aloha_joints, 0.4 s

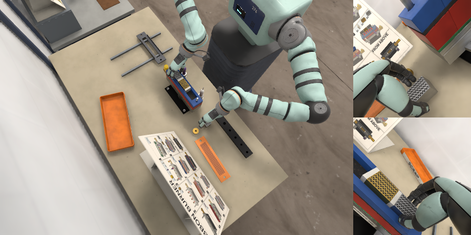R joints 120 29 -100 97 -130 77 -104, 515 58 132, 0 0 -100, 100 6 0, 25, tips 13 21 104, 18 58 105, 4 59 105. L joints 52 81 -56 122 65 -72 89, 493 296 29, 0 0 -100, -100 -6 0, 44, tips 13 -11 104, 18 -67 105, 3 -68 106. Torso joints 220. Base. Camera 782 453 940, -18 -26 -95, -85 52 2
[0.915, 1.412, -0.970, 2.128, 1.129, -1.263, 1.559, 0.54, 0.013, -0.011, 0.104, 0.018, -0.067, 0.105, 0.003, -0.068, 0.106, 2.103, 0.512, -1.749, 1.687, -2.262, 1.339, -1.812, 0.31, 0.013, 0.021, 0.104, 0.018, 0.058, 0.105, 0.004, 0.059, 0.105, 0.220, 0.000, 0.000, 0.000]

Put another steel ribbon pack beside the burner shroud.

[0.954, 1.474, -0.941, 2.140, 1.240, -1.195, 1.390, 0.76, 0.013, -0.001, 0.105, 0.018, -0.078, 0.105, 0.003, -0.078, 0.106, 2.109, 0.514, -1.746, 1.684, -2.252, 1.341, -1.821, 0.12, 0.014, 0.038, 0.099, 0.017, 0.048, 0.103, 0.004, 0.053, 0.103, 0.220, 0.000, 0.000, 0.000]
